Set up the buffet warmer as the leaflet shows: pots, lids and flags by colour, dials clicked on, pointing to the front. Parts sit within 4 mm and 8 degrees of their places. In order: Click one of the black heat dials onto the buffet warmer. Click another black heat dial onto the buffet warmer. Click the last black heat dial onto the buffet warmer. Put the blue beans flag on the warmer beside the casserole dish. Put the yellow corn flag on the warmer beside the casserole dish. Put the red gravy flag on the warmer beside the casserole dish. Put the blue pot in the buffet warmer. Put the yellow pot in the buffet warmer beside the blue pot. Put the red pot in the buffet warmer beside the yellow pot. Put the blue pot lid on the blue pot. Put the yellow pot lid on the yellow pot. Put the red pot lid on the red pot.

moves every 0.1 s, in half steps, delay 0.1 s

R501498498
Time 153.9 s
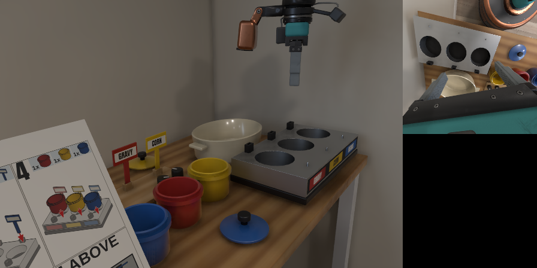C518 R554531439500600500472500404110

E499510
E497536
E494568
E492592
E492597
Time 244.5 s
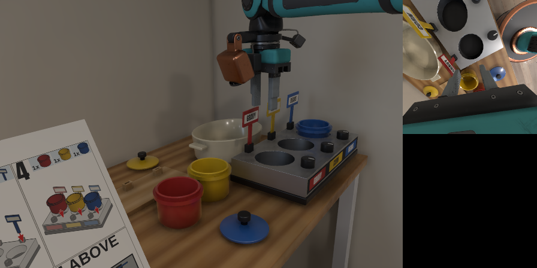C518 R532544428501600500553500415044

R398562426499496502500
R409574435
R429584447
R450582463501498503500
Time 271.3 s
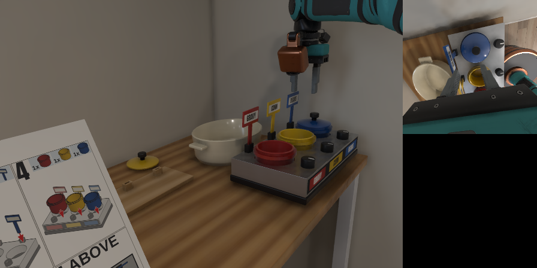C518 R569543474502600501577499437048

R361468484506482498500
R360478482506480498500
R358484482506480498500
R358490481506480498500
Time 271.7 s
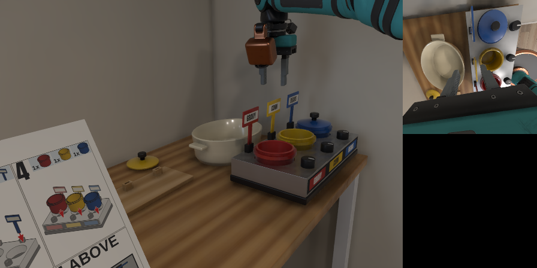C518 R546537471504600505583499445048

R357492482506480499500
R357498484506480499500
R357502484506480499500
R357506483506480499500
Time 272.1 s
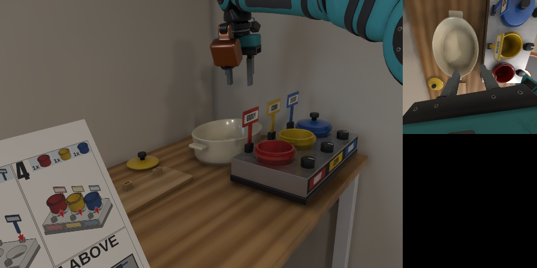C518 R522536469505600509589499455048

R357510483506480499500
R358516483504480500500
R358522486504480500500
R360526485506480500500
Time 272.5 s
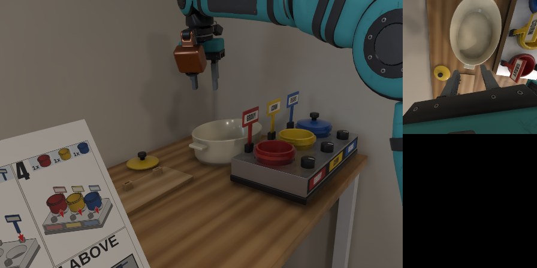C518 R498539467505599512594499465048

R362534485506480500500
R364544487506482500500
R369556490506482500500
R379572495506482501500
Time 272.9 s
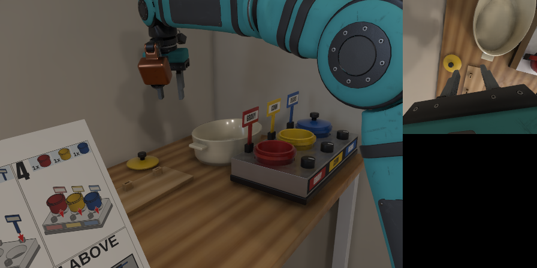C518 R474544465504599516597500476048

R395590498506482501500
R419604503504486499500
R447614509504490499500
R471606512
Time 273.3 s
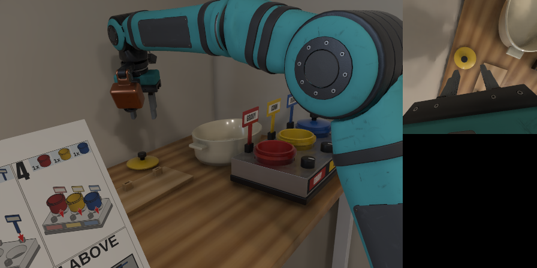C518 R456558465503598520599500486048

R489580511502496502500
R497552508
R500532504
R502518502
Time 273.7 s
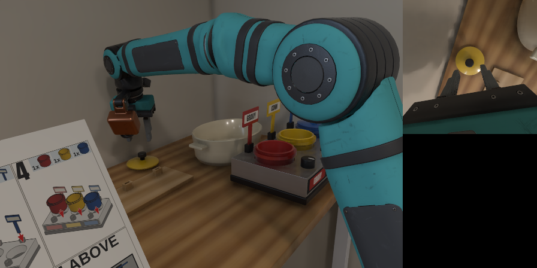C518 R452574467503598521599500489048

R502508500
hold
hold
hold
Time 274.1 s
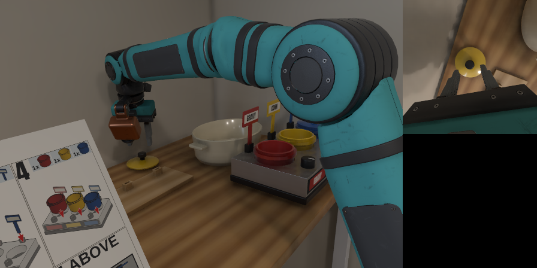C518 R452577467502598521599500489048

R502516502500500500490
R503536506
R503550508
R503550508
R503538506
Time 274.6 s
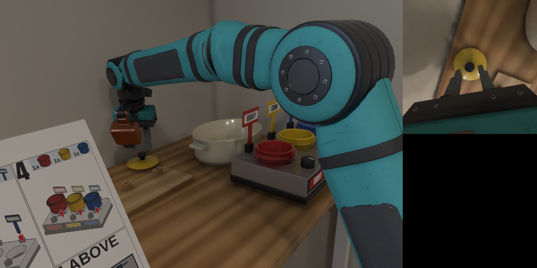C518 R452582468503598521599500489038

R502524504
R500512502
hold
hold
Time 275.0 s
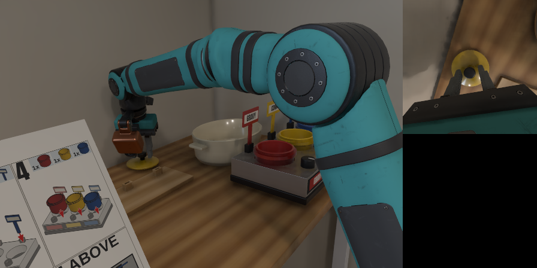C518 R452587470502598521599500489038

R502496498500500500475
hold
hold
hold
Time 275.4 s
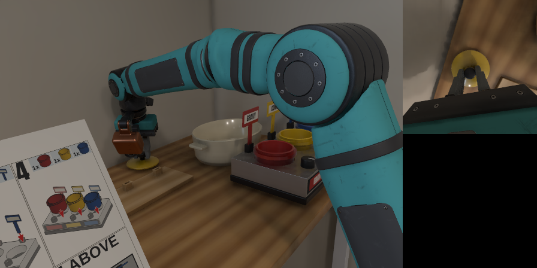C518 R452588470503598521599500489025

R502492496
R501472492
R502442486
R512406481
R521380475500502500500
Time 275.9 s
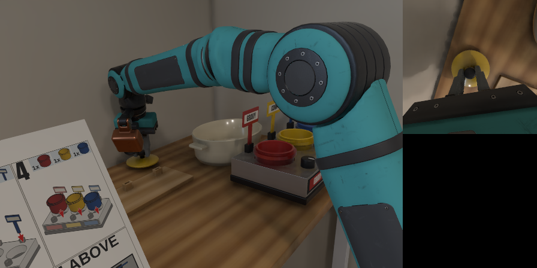C518 R452585469503598521599500489025

R539368473500506500500
R553366474500508500500
R570374475500508500500
R584380476500508500500
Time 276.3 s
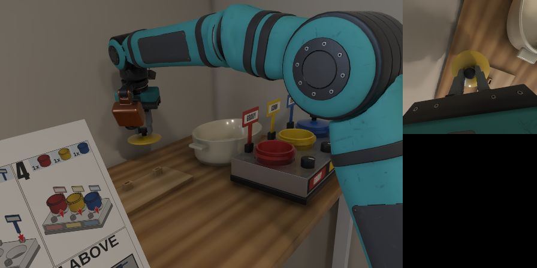C518 R457565465503598520599500486025

R598394477500508500500
R610402479502510500500
R618414480502510500500
R627424481500510500500
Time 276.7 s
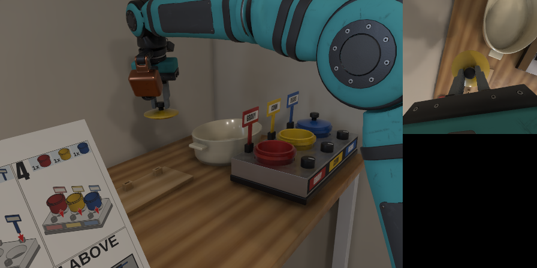C518 R472546462503598520598500482025

R631436482500510500500
R637446483500510500500
R640458484500510498500
R643466486500510498500
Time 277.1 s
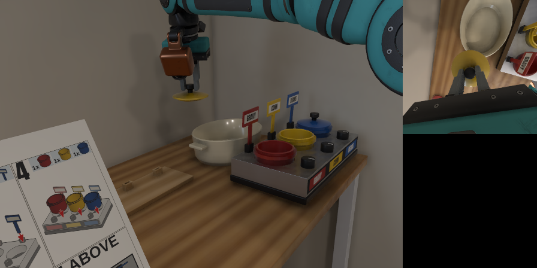C518 R494535459504598520597501476025

R643476486500510498500
R645482485502510499500
R646492485502510499500
R646498485502510499500
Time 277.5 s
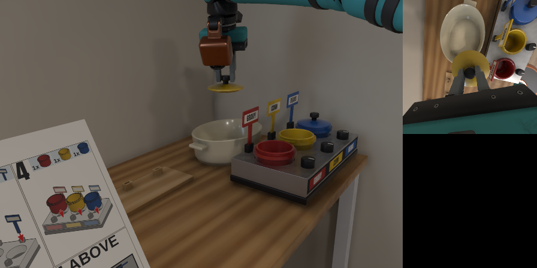C518 R517531457506598520596500471025

R645512487499510498500
R643522486499508498500
R638536488499508498500
R629552487
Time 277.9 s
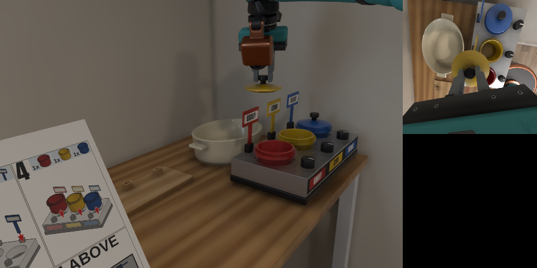C518 R541533455507598520594500466025

R601578490
R570598492
R537606496
R516600498
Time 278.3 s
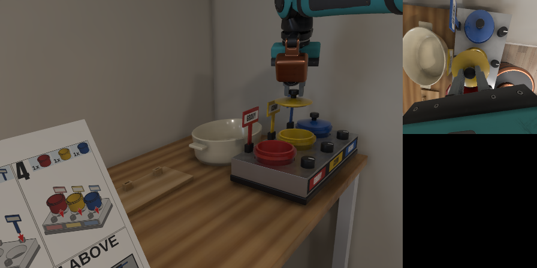C518 R559544454507598519593500464025

R506576498
R501552497
R501530497
R501516497
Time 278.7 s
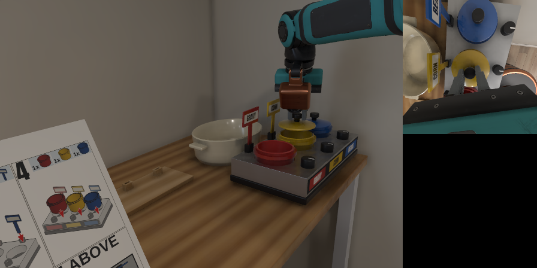C518 R561559454508598519593500464025

hold
hold
hold
hold
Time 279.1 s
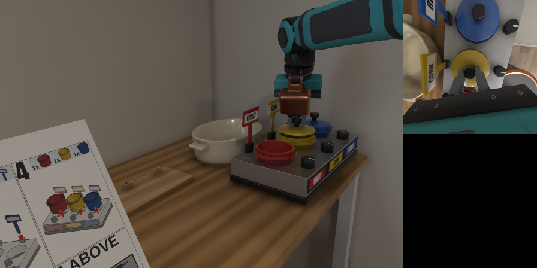C518 R561561454508598519593500464025

R501506497502500499500
R502512495
R502516495504500499500
R501510497
R501506497
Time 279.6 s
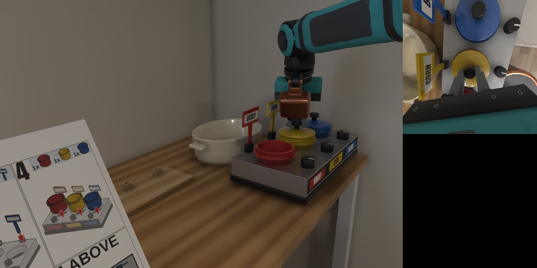C518 R561564454508598520593500464025

hold
R501500497
hold
hold
R501500497500500500513
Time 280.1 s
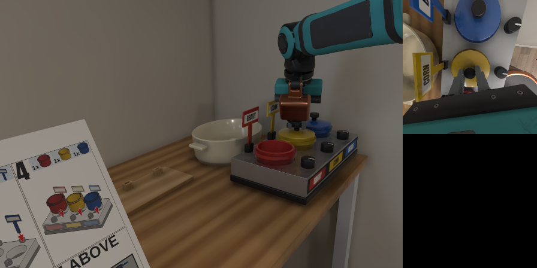C518 R561564454508597521593500464025

hold
hold
hold
R501484497
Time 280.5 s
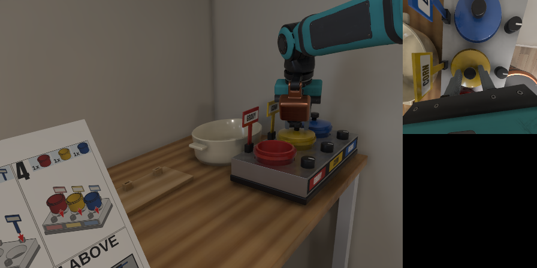C518 R561565454508597521593500464038

R501462497
R494430496500502500510
R481402495498504501500
R456392487496506501500
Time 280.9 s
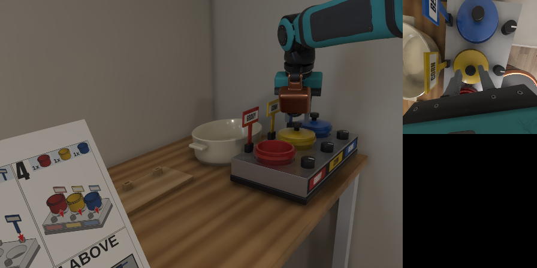C518 R561558453509597521593500463047

R426402482494508502500
R399422476493510503500
R382442472490514507500
R373458469488518507500
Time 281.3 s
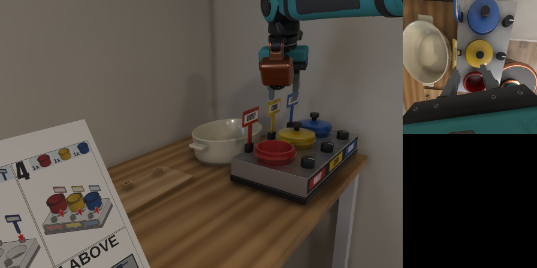C518 R548543451508598517591499459048

R368470467486520509500
R365478467485520510500
R361482466485522510500
R361488467485522511500
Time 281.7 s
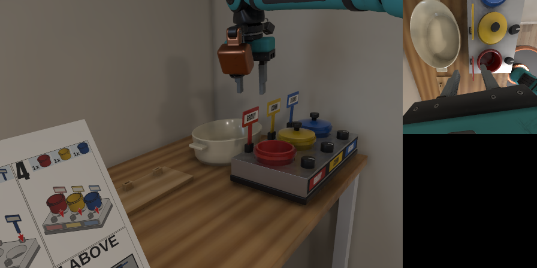C518 R526538446505599509586500449048

R361492466486522511500
R361496465486522512500
R361500467487522512500
R361502466487522513500
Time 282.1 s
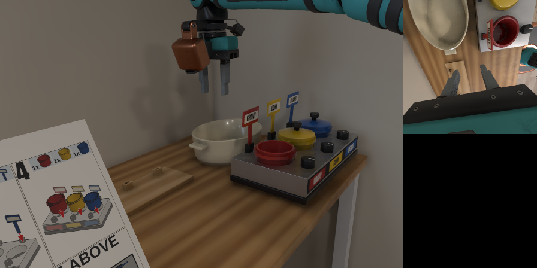C518 R503536441501600501578500438048

R360506467486522514500
R360510468485522513500
R361512468485522514500
R362518468489522514500
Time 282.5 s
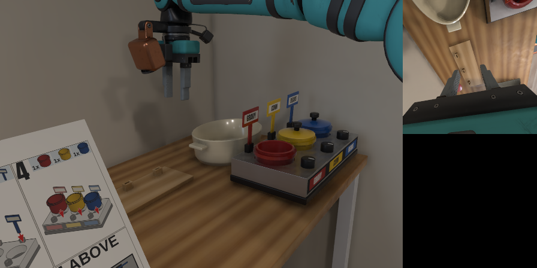C518 R480538436494600493570500429048

R362520468489522514500
R362526468490522515500
R362530468490522515500
R364536469489522517500
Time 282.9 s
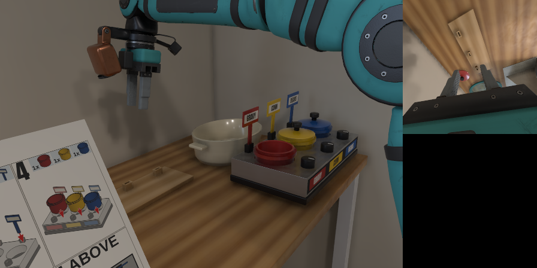C518 R457541431485598488560500420048

R366542469490522517500
R371550469490522518500
R376562470492522516500
R386574471493520515500
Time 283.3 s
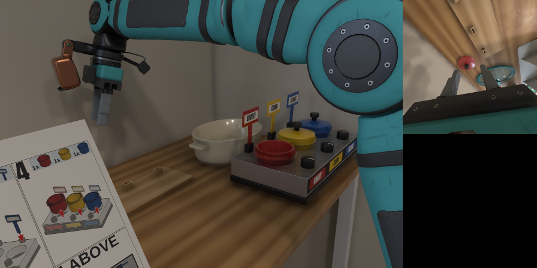C518 R435549426475596485550499413048

R397588472495516513500
R414598475496512512500
R430602479498510508500
R450592483
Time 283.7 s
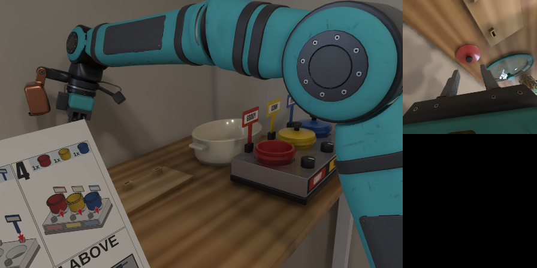C518 R418564422468594485542500409048

R467570485498504504500
R481546489
R490530493
R495516496
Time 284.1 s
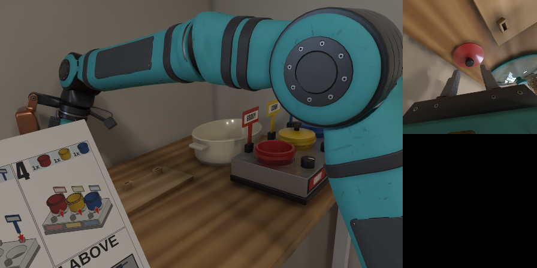C518 R412575420466593485540499408048

hold
hold
R501498498
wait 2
R496516494502500501490
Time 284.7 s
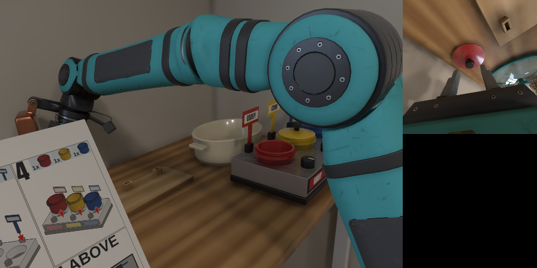C518 R412577420466593485540500408048

R491534492
R485548489
R484548491
R486536492
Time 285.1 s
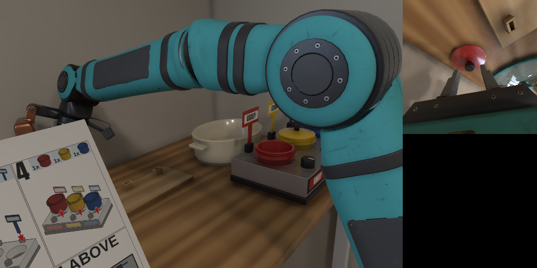C518 R410582420466593485540500408048

R492522492
R496510494
hold
hold
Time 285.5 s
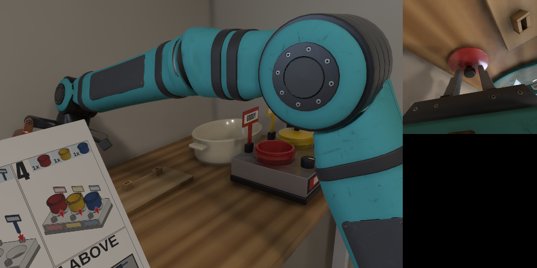C518 R408587419466593485540500408038

R501496498500500500475
hold
hold
hold
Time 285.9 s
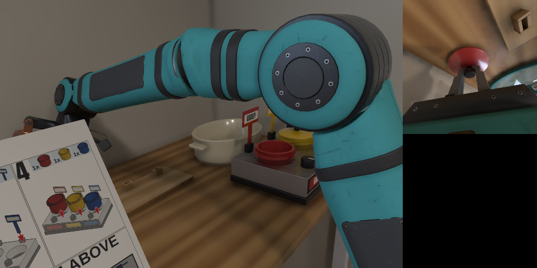C518 R408588419466593485540500408025

R503492497
R509474500
R520450498
R539420491
R559400480
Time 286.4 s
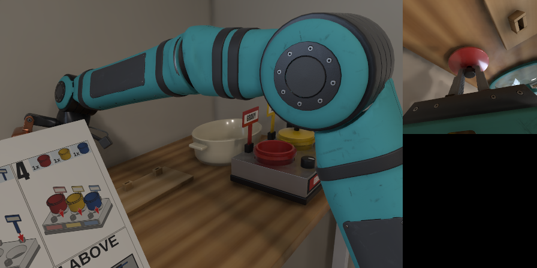C518 R409585419466593485540500408025

R581398470500498500500
R598408464
R612424464
R620436466500498500500
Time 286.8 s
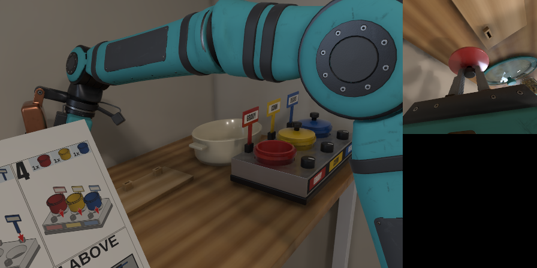C518 R421569415466593485541500409025

R628448469
R633456477500496500500
R635462482
R638468486
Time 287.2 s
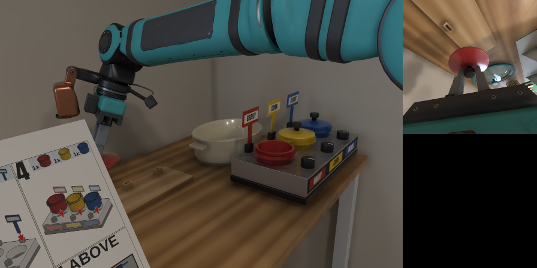C518 R441560410465592485542501409025

R639472490499498497500
R640476493499496497500
R640480499
R640482503501496498500
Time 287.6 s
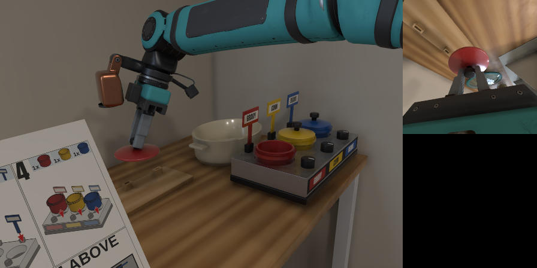C518 R464555409466592484543500410025

R641486508
R641488512501498498500
R640492516501498498500
R640492519
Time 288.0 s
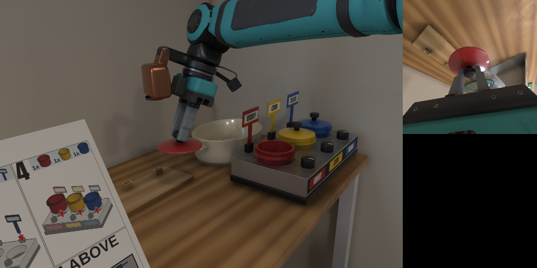C518 R487553410466593483545500411025

R639496526501496498500
R639498530
R636502536
R633506543499498497500
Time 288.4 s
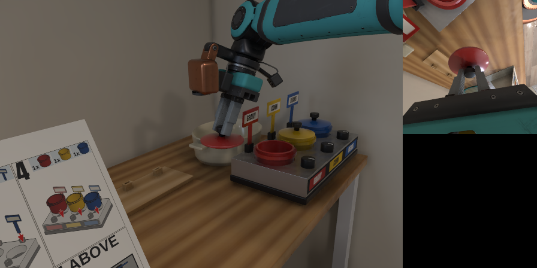C518 R510553414466593483546501411025

R629510552
R622518560500498500500
R598524563500498500500
R571530558
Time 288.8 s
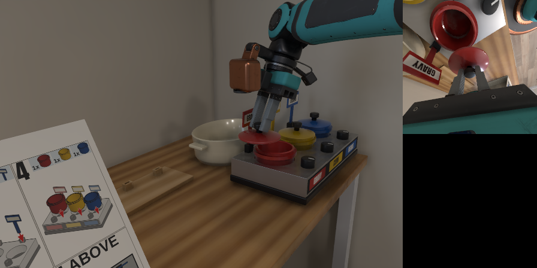C518 R532554422467593482547500412025

R539528541
R519526524
R509516509
R504512502
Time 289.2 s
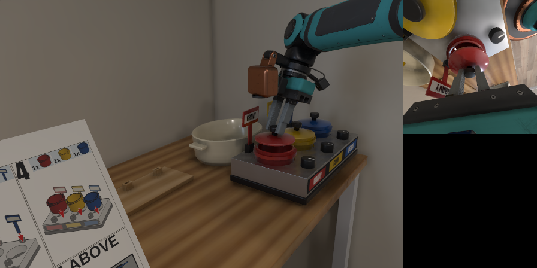C518 R540559430467593482548500412025

hold
hold
hold
hold
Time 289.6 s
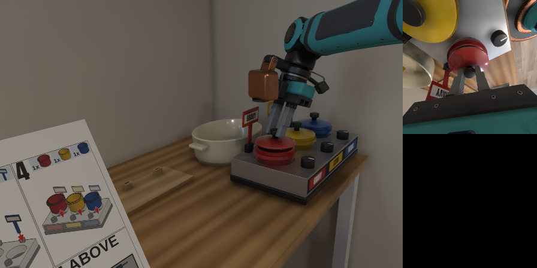C518 R541561430467593482548500412025

R501506498
R503514499499500502500
R503516499
R503512499
R501506498
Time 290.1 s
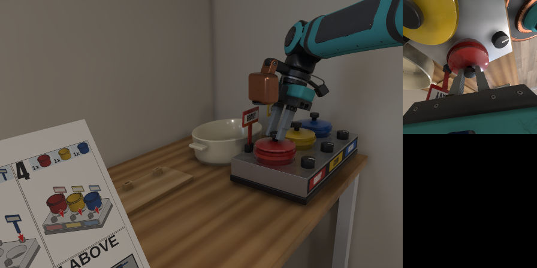C518 R541563430466592482548500412025

hold
hold
R501500498500500500513
hold
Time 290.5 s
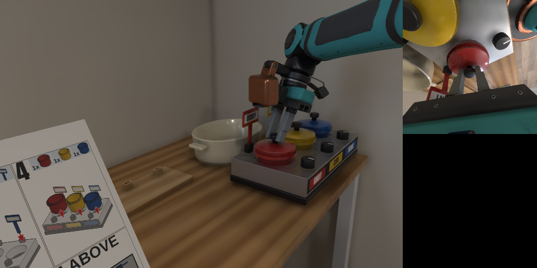C518 R541564430466592482548500412025

hold
hold
R502494496
R502476496
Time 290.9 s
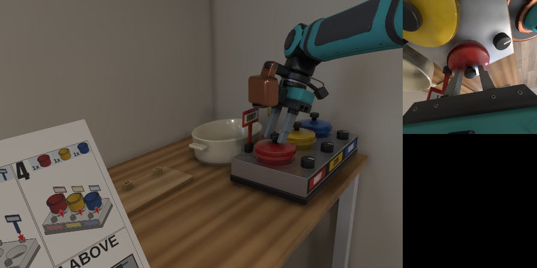C518 R541565431467592482548500412038

R502454496502500501532
R505422498
R511398501
R527388505
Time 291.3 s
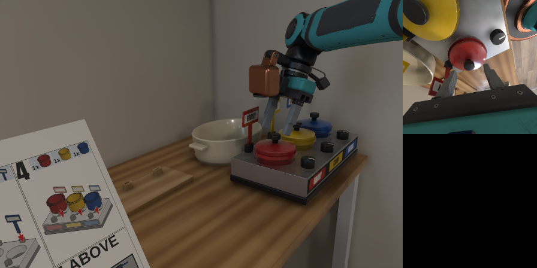C518 R541557430466592482548501412069

R541390509
R548410512
R544430510
R535454507
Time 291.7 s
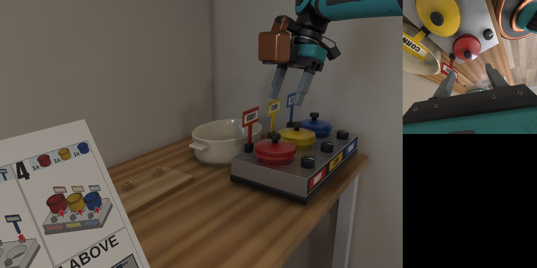C518 R547540432466592483548501412070

R525470504
R515482501
R512488499
hold
